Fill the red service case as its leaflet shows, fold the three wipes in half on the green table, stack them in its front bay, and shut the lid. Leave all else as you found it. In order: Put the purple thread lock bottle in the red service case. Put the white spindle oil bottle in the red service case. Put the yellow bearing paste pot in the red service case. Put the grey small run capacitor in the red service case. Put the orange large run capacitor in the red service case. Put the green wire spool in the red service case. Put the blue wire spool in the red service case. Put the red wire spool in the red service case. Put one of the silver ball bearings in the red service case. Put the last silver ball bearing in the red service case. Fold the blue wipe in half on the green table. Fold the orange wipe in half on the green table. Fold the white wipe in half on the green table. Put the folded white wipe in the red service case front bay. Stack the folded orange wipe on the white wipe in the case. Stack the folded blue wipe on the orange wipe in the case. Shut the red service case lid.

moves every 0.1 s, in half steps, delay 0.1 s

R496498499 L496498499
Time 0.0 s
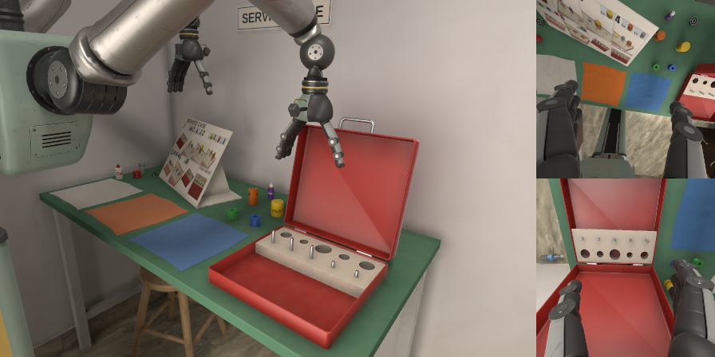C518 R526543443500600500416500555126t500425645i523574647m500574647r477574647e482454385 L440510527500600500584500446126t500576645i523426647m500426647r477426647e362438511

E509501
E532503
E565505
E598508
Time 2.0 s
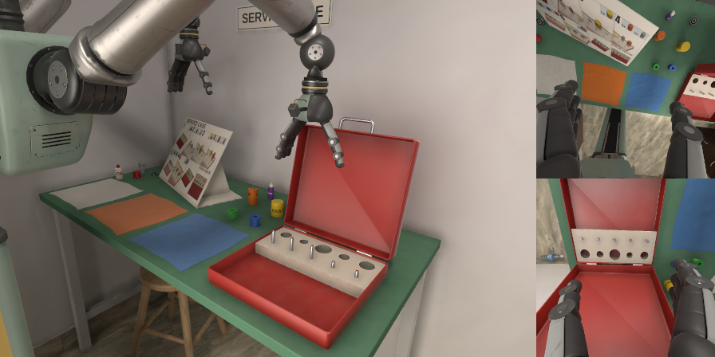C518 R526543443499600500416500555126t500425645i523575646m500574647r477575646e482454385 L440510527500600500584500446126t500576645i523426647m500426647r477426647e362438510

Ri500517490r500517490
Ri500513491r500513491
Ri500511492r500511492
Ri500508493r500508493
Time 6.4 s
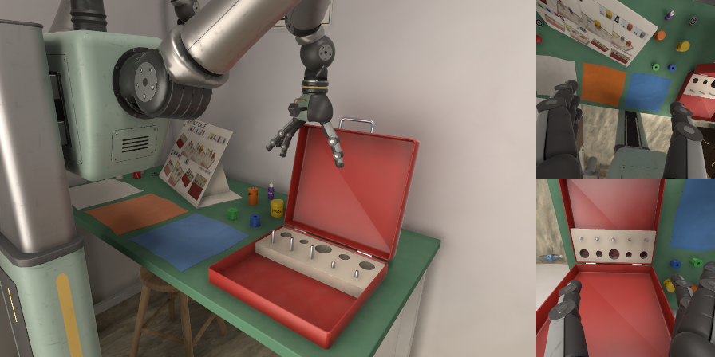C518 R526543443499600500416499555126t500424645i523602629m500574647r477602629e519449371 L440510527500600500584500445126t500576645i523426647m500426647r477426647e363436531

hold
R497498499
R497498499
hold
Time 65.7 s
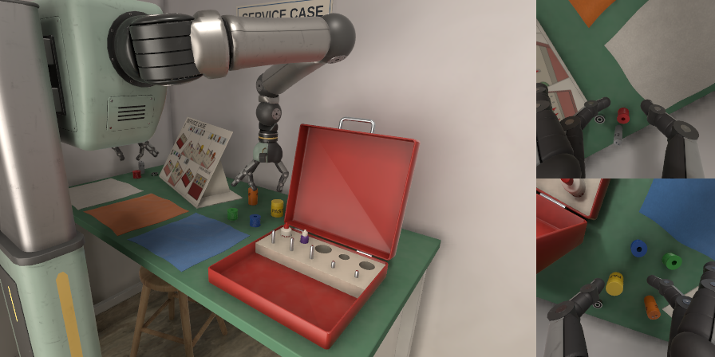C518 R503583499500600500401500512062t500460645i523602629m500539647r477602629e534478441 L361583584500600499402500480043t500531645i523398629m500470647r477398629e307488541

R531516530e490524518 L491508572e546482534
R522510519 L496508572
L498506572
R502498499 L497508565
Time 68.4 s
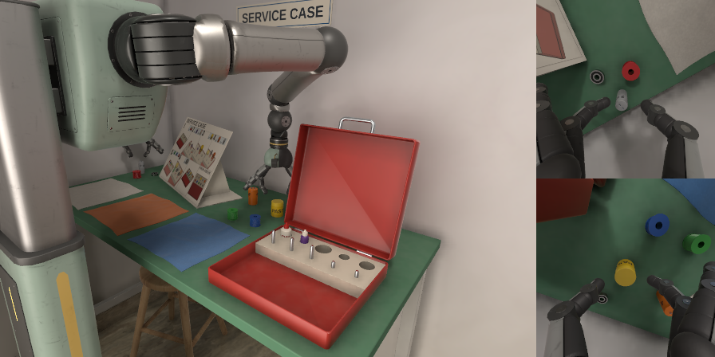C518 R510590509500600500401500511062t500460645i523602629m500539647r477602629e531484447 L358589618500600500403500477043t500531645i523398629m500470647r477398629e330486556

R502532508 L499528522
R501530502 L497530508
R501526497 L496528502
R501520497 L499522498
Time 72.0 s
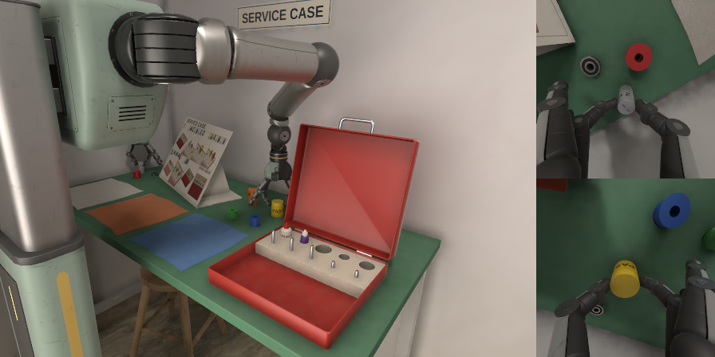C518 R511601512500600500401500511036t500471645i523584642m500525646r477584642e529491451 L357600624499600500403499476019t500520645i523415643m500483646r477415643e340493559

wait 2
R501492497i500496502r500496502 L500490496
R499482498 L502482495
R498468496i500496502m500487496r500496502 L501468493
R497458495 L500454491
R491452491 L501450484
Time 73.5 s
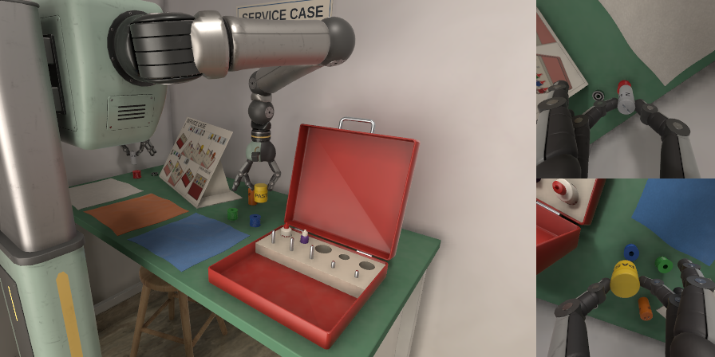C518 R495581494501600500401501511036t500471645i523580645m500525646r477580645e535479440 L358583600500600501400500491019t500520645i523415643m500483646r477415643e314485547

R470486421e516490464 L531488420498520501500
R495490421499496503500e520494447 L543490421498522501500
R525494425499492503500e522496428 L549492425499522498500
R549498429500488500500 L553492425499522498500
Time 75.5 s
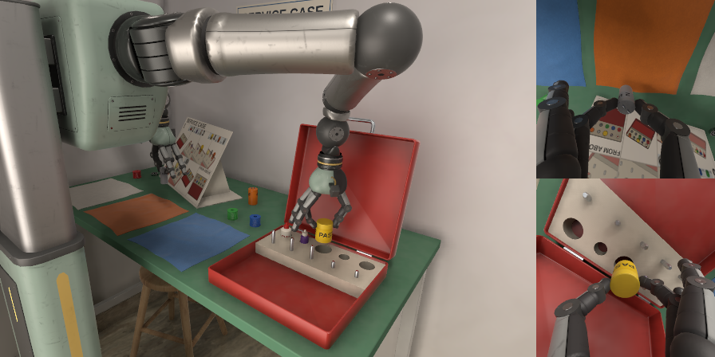C518 R538587441499600500400499494036t500471645i523580645m500525646r477580645e539484374 L415577522500600500423500564019t500520645i523415643m500483646r477415643e361478562

R502518499 L533498467499508498500
R497508499 L514498483500504500500
hold
hold
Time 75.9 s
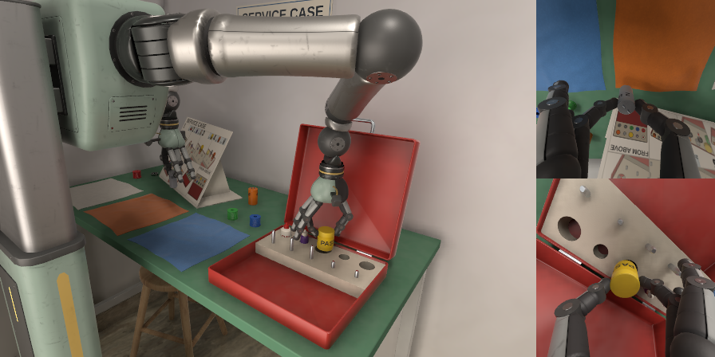C518 R539591441499600500400499494036t500471645i523580645m500525646r477580645e540486376 L424577514500600500428500569019t500520645i523415643m500483646r477415643e376478562

L498498501499500498500
hold
R498498501
R496498502
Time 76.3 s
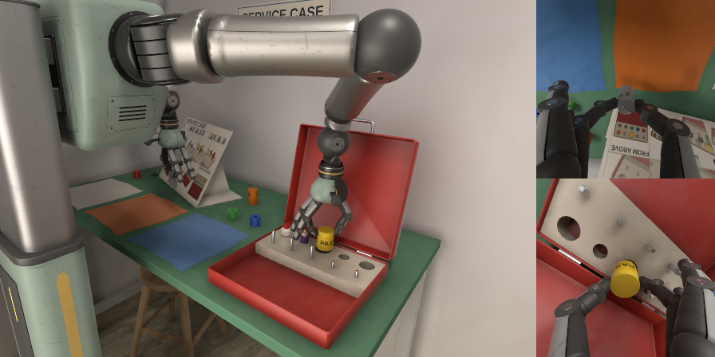C518 R539591441500600500400500494036t500471645i523580645m500525646r477580645e540486376 L424577515501600500428500569019t500520645i523415643m500483646r477415643e376478562

hold
hold
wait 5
R496498500
R496500500
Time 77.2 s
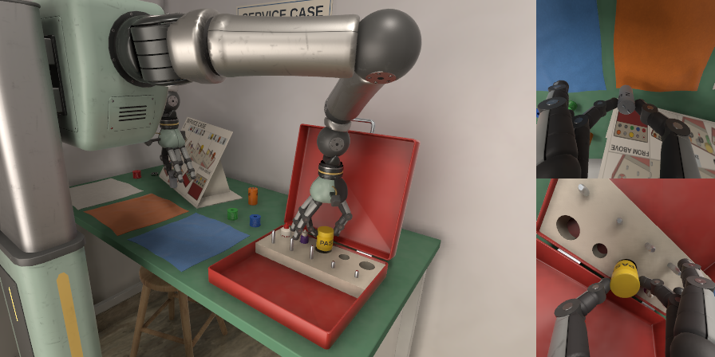C518 R539591441500600501400500494036t500471645i523580645m500525646r477580645e540486376 L424577515501600500428500569019t500520645i523415643m500483646r477415643e375478562

R496502500
R496502500
R497502499
R497504499
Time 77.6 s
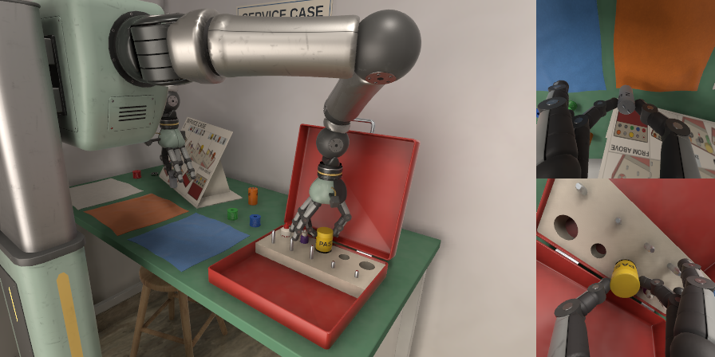C518 R538592441499600501400500494036t500471645i523580645m500525646r477580645e540486376 L424577515501600500428500569019t500520645i523415643m500483646r477415643e375478562

R497504499e502510504
R498502501e501512502 Le502494499
R500502500
R499502498
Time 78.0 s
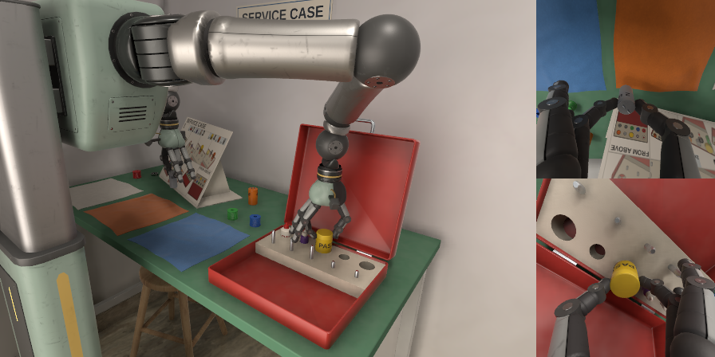C518 R538593441499600500400499494036t500471645i523580645m500525646r477580645e540488376 L424577515501600500428500569019t500520645i523415643m500483646r477415643e376478562

R497500499
hold
hold
hold
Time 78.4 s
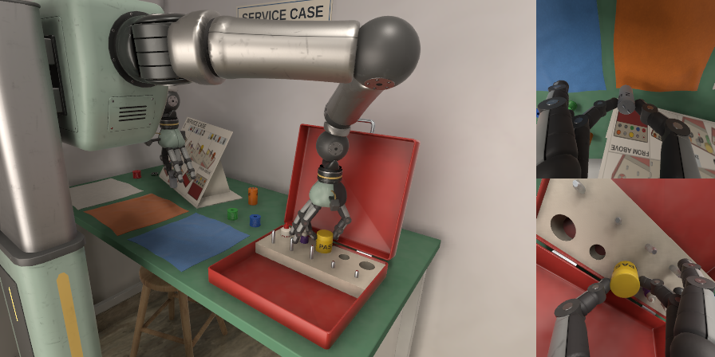C518 R538594441500600501400500494036t500471645i523580645m500525646r477580645e540488376 L424577515501600500428500569019t500520645i523415643m500483646r477415643e376477562

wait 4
R497504499
R497508499
R497510499
R497512499
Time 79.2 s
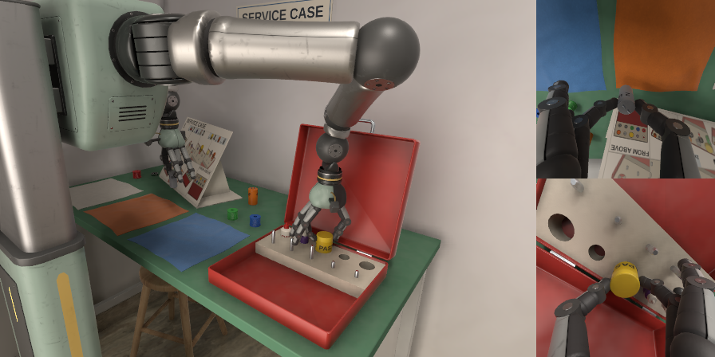C518 R539596441500600501400500494036t500471645i523580645m500525646r477580645e540488377 L424577515501600500428500569019t500520645i523415643m500483646r477415643e376477562

R497512499
R497510499
R498508501
R497506499
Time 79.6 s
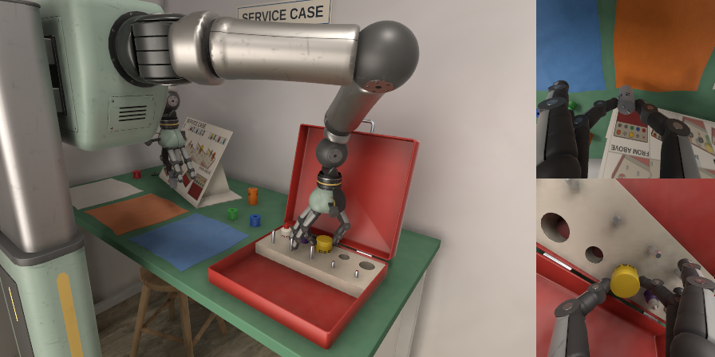C518 R538599441499600501400499494036t500471645i523580645m500525646r477580645e541489378 L424577515501600500428500569019t500520645i523415643m500483646r477415643e376477562

R497502499
hold
hold
hold
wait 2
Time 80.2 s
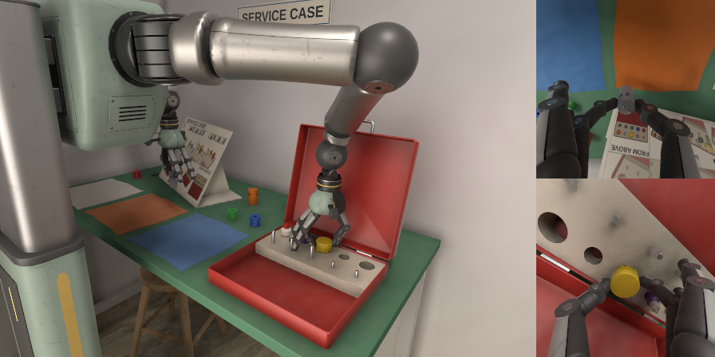C518 R538599441499600501400500494036t500471645i523579645m500525646r477579645e541489378 L424577515501600500428500569019t500520645i523415643m500483646r477415643e376477562

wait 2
Rt500507498i500499500m500489497r500499500
Rt500503499m500496499
Rt500499500i500501500m500501500r500501500
Ri500501500r500501500
Rt500499500
Rt500499500m500501500
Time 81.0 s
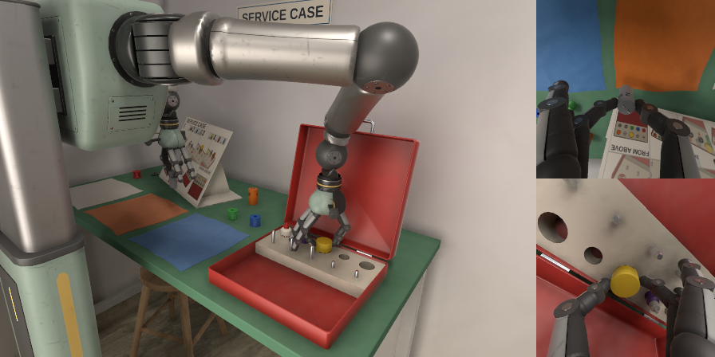C518 R538599441499600501400500494040t500470645i523580645m500527647r477580645e541489378 L424577515501600500428500569019t500520645i523415643m500483646r477415643e376477562

Rt500497500m500502500
Rt500495500i500506496m500505500r500506496
Rt500496500i500513493r500513493
Rt500498500i500514492r500514492
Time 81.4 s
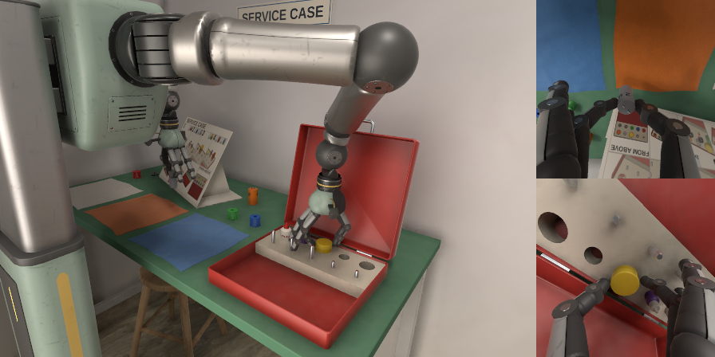C518 R538599441499600501400500494045t500467645i523582643m500530647r477582643e541489378 L424577515501600500428500569019t500520645i523415643m500483646r477415643e376477562

Ri500513491m500502500r500513491
Ri500506495r500506495
Ri500504497r500504497
Ri500504496r500504496
hold
Ri500504497r500504497
R497494499 L500500496
R497486499 L506500493500502500500
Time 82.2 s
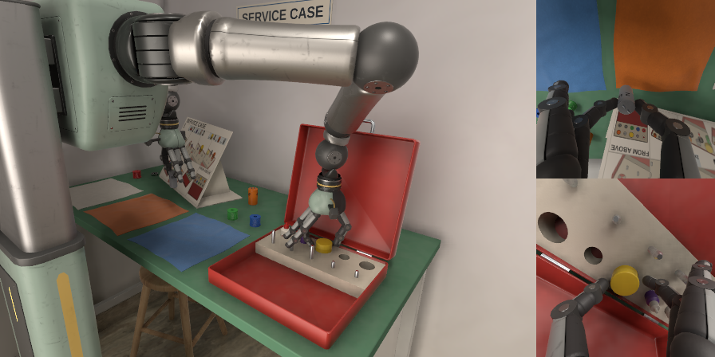C518 R538599441499600501400500494049t500466645i523595635m500532647r477595635e541489378 L424577515501600500428500569019t500520645i523415643m500483646r477415643e376477562

R498474501i500504497r500504497 L514498487
R498466501i500504496r500504496 L522498481
R494462501i500504496r500504496 L530500475500502500500
R488462499t500499500m500501500 L533500472
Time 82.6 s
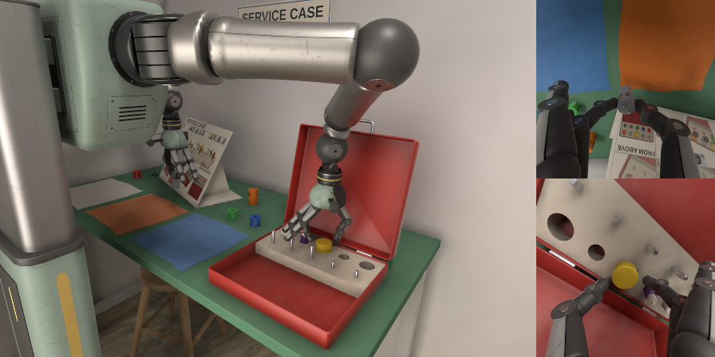C518 R538594442500600501400500494049t500466645i523600631m500532647r477600631e540488376 L428577511500600500429500570019t500520645i523415643m500483646r477415643e384477560

R478462499t500498500m500502500 L536498468500502500500
R464464499 L538498467500504500500e562484478
R456464500t500499500m500501500 L537500470e559472475
R450464501 L537500470499502498500e551480477
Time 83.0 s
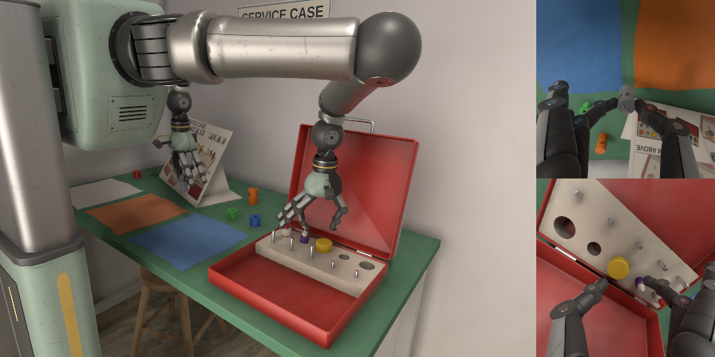C518 R534587441500600501400500494051t500465645i523603629m500534647r477603629e539487374 L436577505500600500430500572019t500520645i523415643m500483646r477415643e394476557

R449466499 L532498474499502498500
R453468499 L526498479500502500500
R462476500 L517500485500502500500
R474484501 L508500490
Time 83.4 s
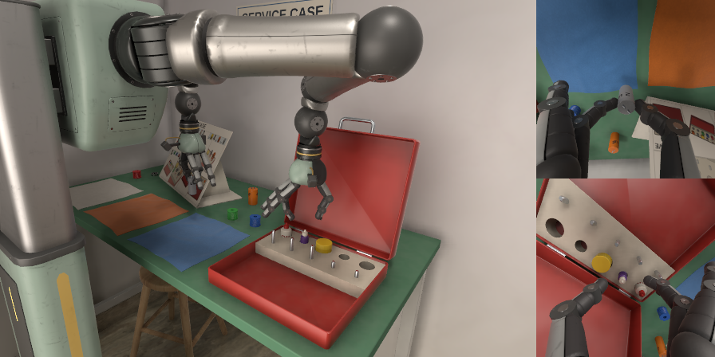C518 R524580441500600501400500494052t500465645i523603629m500534647r477603629e539485374 L444577500500600500431500573019t500520645i523415643m500483646r477415643e404474552

R485490500 L504498494
R494496501
hold
hold
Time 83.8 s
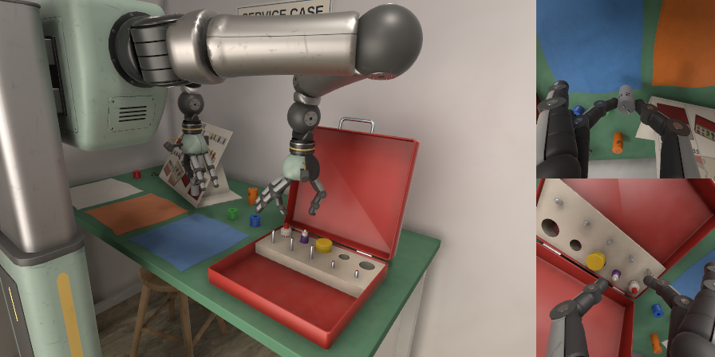C518 R521578441500600500400500494052t500465645i523603629m500534647r477603629e540484375 L445578498500600500432500573019t500520645i523415643m500483646r477415643e406474551

hold
hold
L496500502
L495500503
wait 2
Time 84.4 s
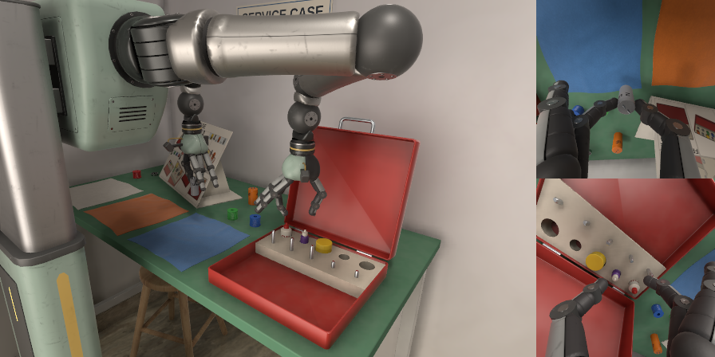C518 R521578441500600500400500494052t500465645i523603629m500534647r477603629e540484375 L445578498500600500432500573019t500520645i523415643m500483646r477415643e406474552

hold
B500498500
B500492499
B500482497
B500471494
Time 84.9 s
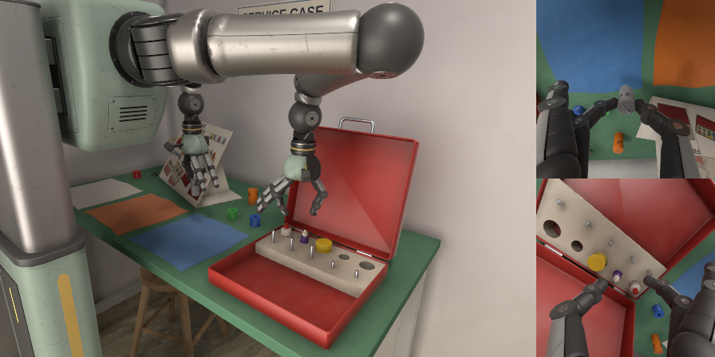C518 R522577440500600500400500494052t500465645i523603629m500534647r477603629e541484374 L446578497500600500432500573019t500520645i523415643m500483646r477415643e407474551

B500462492
B500454491
B499447490
B499444490
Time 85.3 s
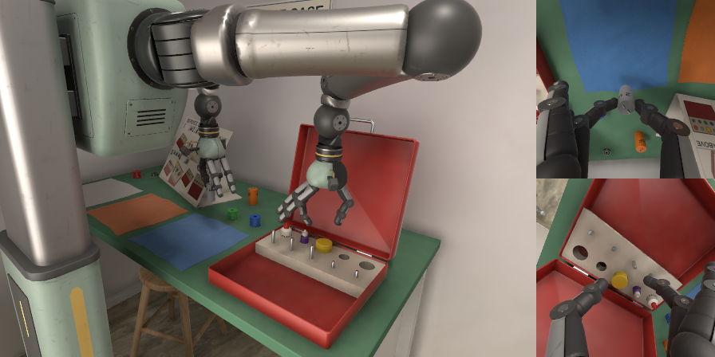C518 R537578425500600500400500496052t500465645i523603629m500534647r477603629e552484360 L462578485500600500434500575019t500520645i523415643m500483646r477415643e422474541

B499440489
B500441489
B500442488
B499445489
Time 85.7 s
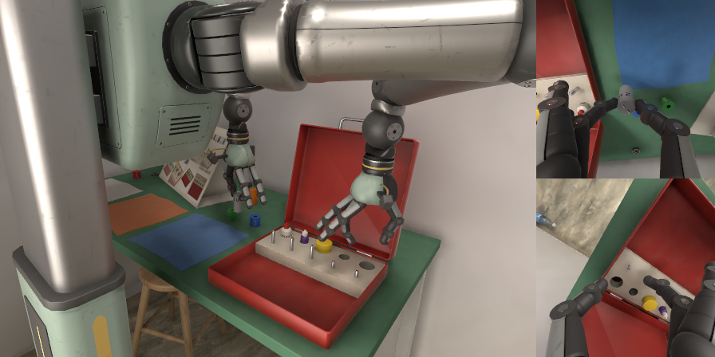C518 R557578403500600501400500500052t500465645i523603629m500534647r477603629e569484339 L485578465500600500436500577019t500520645i523415643m500483646r477415643e446474523

B499450490
B500458492
B500466493
B500475495
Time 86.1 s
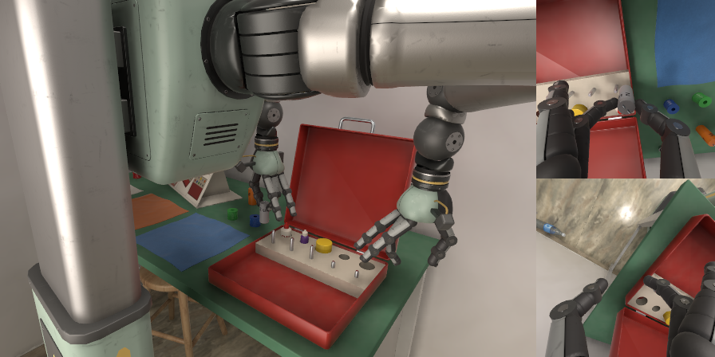C518 R574578384500600501400500503052t500465645i523603629m500534647r477603629e586484317 L503578448500600500439500579019t500520645i523415643m500483646r477415643e469474505

B500485497
hold
hold
L507498496500506500500 B500500500
